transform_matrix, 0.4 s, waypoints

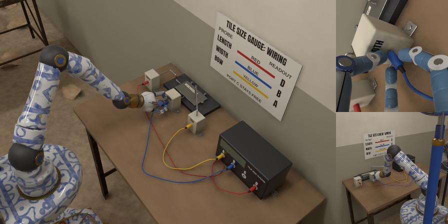R 679 48 54, 84 -3 -55, -55 2 -84, 20, tips 0 -16 145, 18 8 146, -16 8 146. Base. Camera 24 -820 1166, 42 53 -73, 80 -61 1
matrix: -0.035 -0.547 0.836 0.679 -0.999 0.025 -0.026 0.048 -0.007 -0.836 -0.548 0.054; gripper: 0.020; thumb: 0.000 -0.016 0.145; index: 0.018 0.008 0.146; middle: -0.016 0.008 0.146
base: 0.000 0.000 0.000

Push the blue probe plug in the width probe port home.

matrix: -0.032 -0.303 0.952 0.675 -0.999 0.009 -0.031 0.046 0.001 -0.953 -0.303 0.045; gripper: 0.024; thumb: 0.000 -0.019 0.147; index: 0.017 0.010 0.147; middle: -0.017 0.009 0.146
